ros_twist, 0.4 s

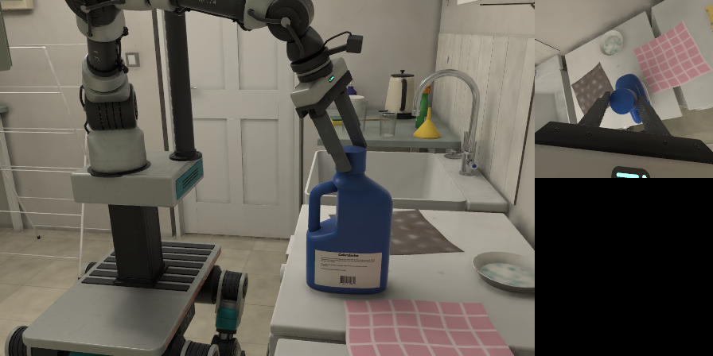R 223 583 279, -19 39 -90, 85 -39 -35, 64. Camera 1060 571 504, -94 -17 -31, -17 99 -2

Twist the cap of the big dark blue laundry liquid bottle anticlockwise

twist: {linear: {x: 0.000, y: 0.003, z: 0.011}, angular: {x: -0.01, y: 0.00, z: 0.90}}
gripper: {position: 0.042}
